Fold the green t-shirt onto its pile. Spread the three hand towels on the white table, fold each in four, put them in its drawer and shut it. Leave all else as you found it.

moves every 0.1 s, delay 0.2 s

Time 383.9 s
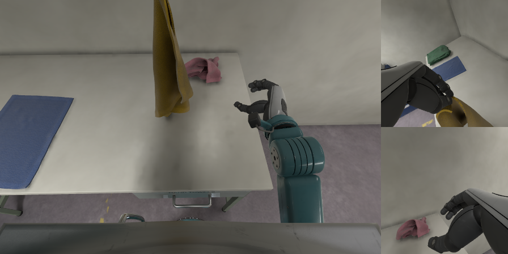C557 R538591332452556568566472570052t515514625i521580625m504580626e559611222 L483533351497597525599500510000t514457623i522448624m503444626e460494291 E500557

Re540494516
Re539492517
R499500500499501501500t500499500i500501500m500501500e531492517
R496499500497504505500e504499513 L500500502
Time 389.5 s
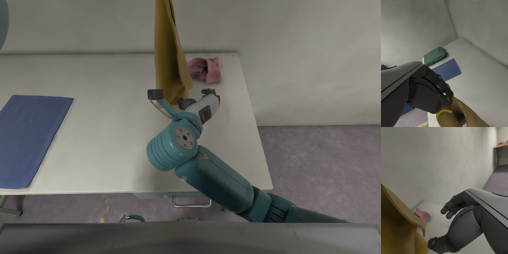C557 R501592332471553580594500534055t515512625i521582625m504582626e546606257 L483532360497596528599500510000t514457623i522448624m503444626e468502293 E500557

R496501516e504491520
R496501516m500499500e504490521
R496501515e504490520
R496501514t500504500i500497500m500498500e503491517
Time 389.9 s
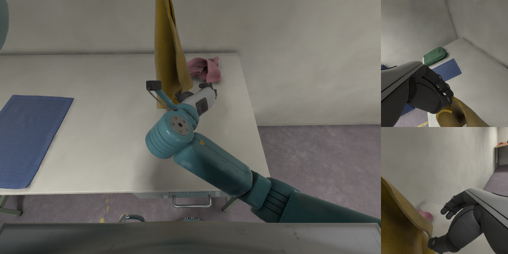C557 R500592338471553580594500534053t515513625i521581625m504581626e547603264 L483532360497596528599500510000t514457623i522448624m503444626e468502293 E500557

R497501512t500502500i500498500m500499500e502492513
R497501510t500504500i500497500m500498500e502494510
R498501508t500499500i500501500m500500499e502495509
Ri500501500
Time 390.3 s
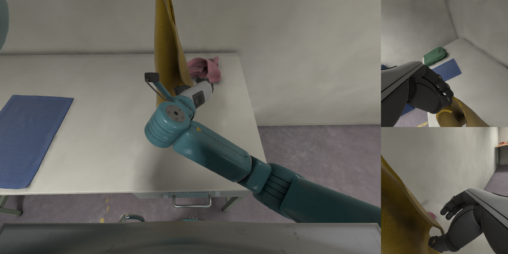C557 R498593344471553580594500534049t515515625i521579625m504580626e548599272 L483532360497596528599500510000t514457623i522448624m503444626e468502293 E500557

Rm500501500
hold
hold
hold
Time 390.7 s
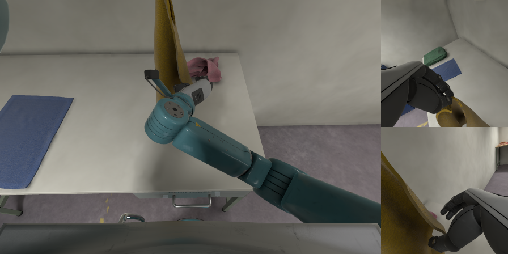C557 R498593346471553579594500534050t515514625i521579625m504580625e548597274 L483532360497596528599500510000t514457623i522448624m503444626e468502293 E500557

hold
Rt500501500
Rt500506500i500496500m500498500
Rt500501500i499500500m500499500
Rt500507499i500496500m500497500
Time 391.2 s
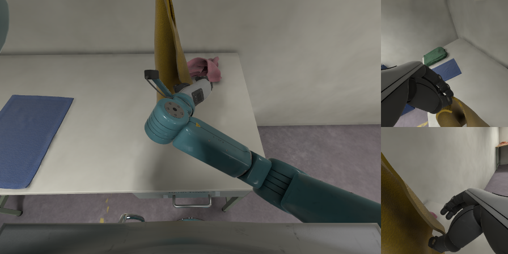C557 R498593346471553579594500534050t515515625i521579625m504580625e549597274 L483532360497596528599500510000t514457623i522448624m503444626e468502293 E500557

Rt500501500i500499500m500499500
Rt500502500i500498500m500499500
Rt501508499i500494499m500497499
Rt500501500i500497500m500496500
Rt500505499i500496500m500498500
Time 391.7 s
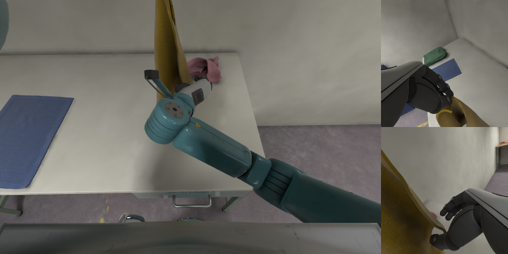C557 R498593346471554579594500534042t515519624i521576625m504577625e548597274 L483532360497596528599500510000t514457623i522448624m503444626e468502293 E500557

Rt499497500i500501500m500498500
Rt499500500i500499500m500497500
Rt500501500i500498500m500499500
Rt500499500i500500501
Rt500502500i500499500m500499500
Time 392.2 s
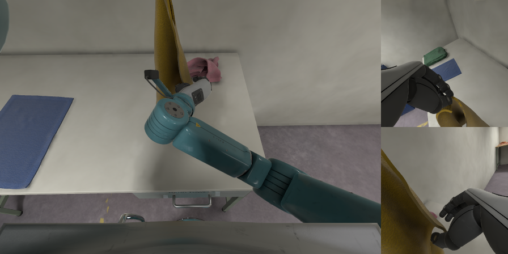C557 R498593346471554579594500534035t515522624i521572625m504573625e548597274 L483532360497596528599500510000t514457623i522448624m503444626e468502293 E500557

Rt501508499i500495499m500496500
Rt500502500i500497499m500497500
Rt500505499i500495499
Rt500497501i500501501
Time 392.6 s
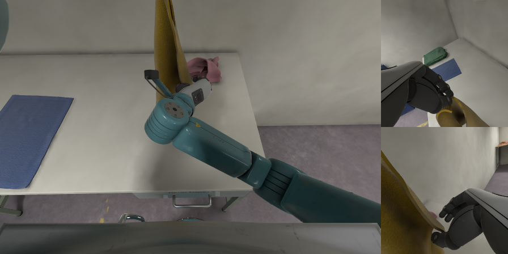C557 R498593346471553579594500534033t515523624i521571625m504572625e548597274 L483532360497596528599500510000t514457623i522448624m503444626e468502293 E500557

Rt500502500i500499500m500499500
Rt500497501i500502501
Rt500503500i500498500
Rt501511497i500493498m500496499
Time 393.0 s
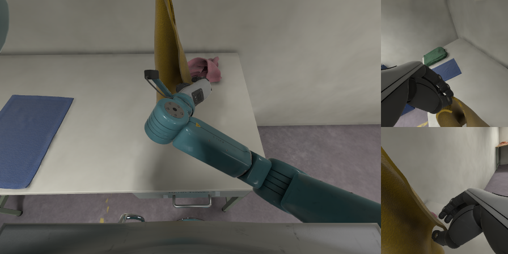C557 R498593346471553579594500534026t515527624i521568625m504569625e548597274 L483532360497596528599500510000t514457623i522448624m503444626e468502293 E500557

Rt500502500i500497500m500497500
Rt500502500i500498500m500499500
Rt500508498i500495499m500498499
Rt501516495i499489497m500495498
Rt502520493i499487496m500493498
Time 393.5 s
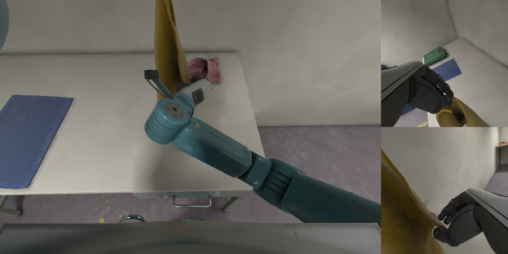C557 R498593346471553579594500534019t516531623i521564625m504566625e548597274 L483532360497596528599500510000t514457623i522448624m503444626e468502293 E500557

Rt501513495m500494499
Rt502516494i500489496m500494499
Rt502515494
Rt502519491i500486494m500494498
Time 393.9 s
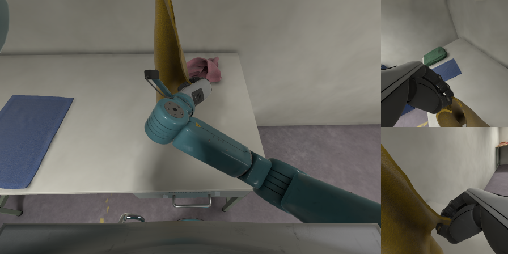C557 R498593346471553579594500534002t516542621i520557623m504560623e548597274 L483532360497596528599500510000t514457623i522448624m503444626e468502293 E500557

Rt502518492i499485495
Rt502520490i499483493m501494498
Rt502521490m501494498
Rt502523489i498482492m501493498
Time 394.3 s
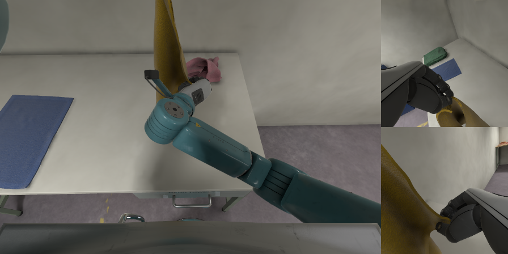C557 R498593346471553579594500534000t517543621i521557624m504558623e548597274 L483532360497596528599500510000t514457623i522448624m503444626e468502293 E500557

hold
hold
Ri498481492m500493497
Rt502523488
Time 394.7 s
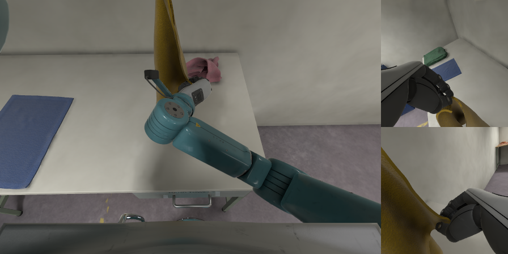C557 R498593346471553579594500534000t517543622i521557624m505557624e548597274 L483532360497596528599500510000t514457623i522448624m503444626e468502293 E500557

hold
Rt505524488i504481492
hold
Rm500492497
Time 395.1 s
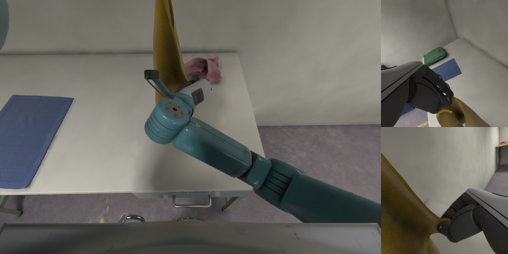C557 R498593346471553579594500534000t514543622i516557624m505557624e548597274 L483532360497596528599500510000t514457623i522448624m503444626e468502293 E500557

Rt502524488
Ri492486494
Rm500491497
Ri494484493
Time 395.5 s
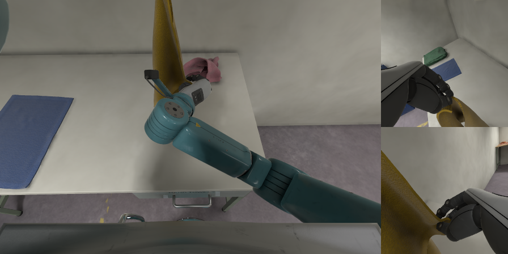C557 R498593346471553579594500534000t516545621i528552624m504556624e548597274 L483532360497596528599500510000t514457623i522448624m503444626e468502293 E500557

Rt506523489i499482492m501491496
Ri499481491
Rm501490495
R503499501500498497500e508497505 L499500499
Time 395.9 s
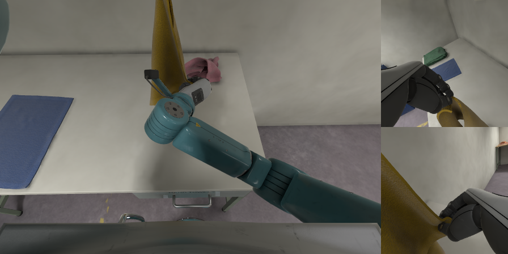C557 R498593346471553580594500534000t511545621i519554625m504557625e548597274 L483533360497596528599500510000t514457623i522448624m503444626e468502293 E500557

R508496501500494493500e517496509 L497500498500501500500e488496503
R513494501500492491500e523496509 L496500497500502500500e483495504
R514493501500492491500 L496501497500502500500e484495503
R516491502501492491500 L496500496501502500500e484495504
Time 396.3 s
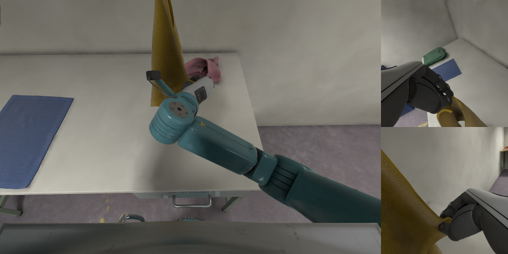C557 R499592346471554579593496538000t511545621i520554625m504557625e552596276 L482533360497596528600500510000t514457623i522448624m503444626e466501293 E500557

R517491502501491490500 L496501496501502500500
R518490502500491490500 L496501496500502500500
R519489502500492490500 L495501496500502500500
R519488502501492491500 L495502495500502500500
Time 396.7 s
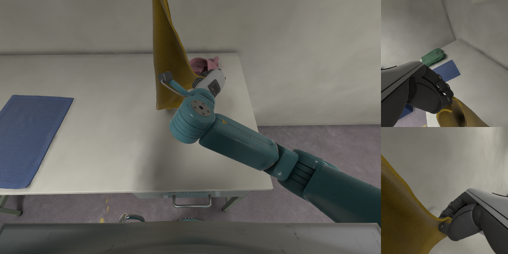C557 R506589346469558575586483549000t511545621i520554625m504557625e562595278 L480533359498596529600500507000t514457623i522448624m503444626e458499295 E500557

R517488502501492491500 L495502495501503500500
R516488501500492490500 L495501496
R515487501500491490500e526487506 L495501496500502500500
R515486501500490490500 L495501496500502500500
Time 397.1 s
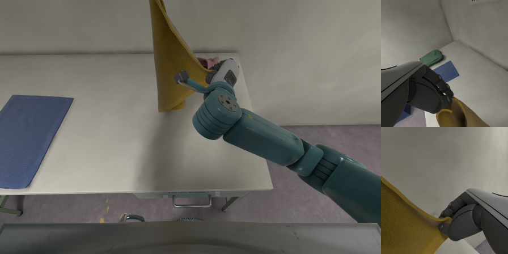C557 R514584347469563571575470559000t511545621i520554625m504557625e573592280 L478534357499595530600500502000t514456623i522448624m503444626e452497295 E500557

R515484502501490489500 L495501496500503500500
R514482501501491489500 L495501495500503500500e489492496
R514481501500491489500t507524488 L494501495501502500500e490490494
R514481501500490489500 L494501495501502500500e490491495
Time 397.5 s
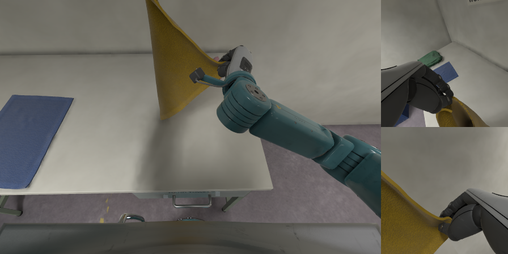C557 R521577348469567567560459569000t511545621i520554625m504557625e584587282 L476535355500595531600500499000t514456623i522448624m503444626e447495294 E500557

R513480501500490489500 L495502496500502500500
R510479502501491489500 L495501496500502499500
R508480502501491489500 L494501496500502500500
R506480501500491490500 L494501496501503500500
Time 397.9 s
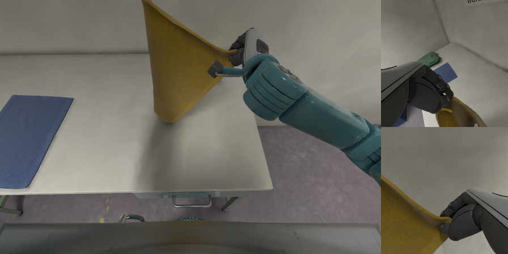C557 R526569348471572563542450576000t511546621i520554625m504557625e594579283 L474536353501595532600500496000t514456623i522448624m503444626e443492293 E500557

R504479501500491490500e513478506 L495501496
R502477501500491490500e511477507 L495501496500502500500
R501476501500491490500e508477507 L494501495500502500500
R501475501500492491500e506478507 L494501495501502500500
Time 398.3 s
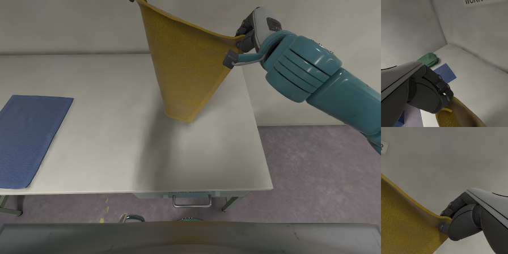C557 R528560348474575560524444580000t511546621i520554625m504557625e600571285 L472536351502594533600500493000t514456623i522448624m503444626e438491292 E500557

R501474501501492491500 L494502495501502500500
R501474501501491490500 L495502496500503500500
R501475501500491490500 L495501496
R500477501500492491500 L495501496500502500500i497517492
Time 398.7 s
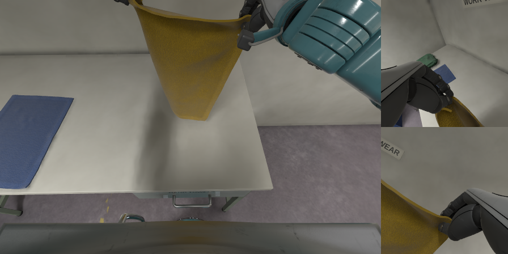C557 R529550349478578558506442581000t511546621i520554625m504557625e603561288 L470537350503594534599500489000t514456623i522449624m503444626e434490291 E500557

R500479501500492491500 L495501497501502500500
R501483501501491491500 L496501498501502500500
R501486501501491491500 L497501498500502500500e496495495
R502491500500494493500 L498500498t505472486e498494495
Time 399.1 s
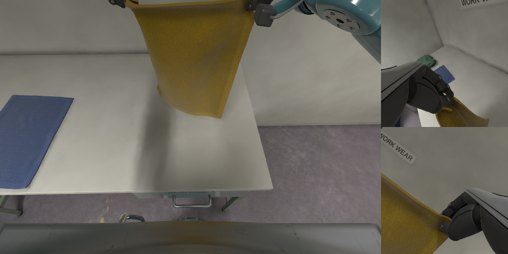C557 R529541349482581556488442581000t512545621i520554625m504557625e604553291 L468537348505594534599500486000t514457623i522449624m503445626e431490290 E500557

L498500499500501500500
hold
R501501501 Li497517491
hold
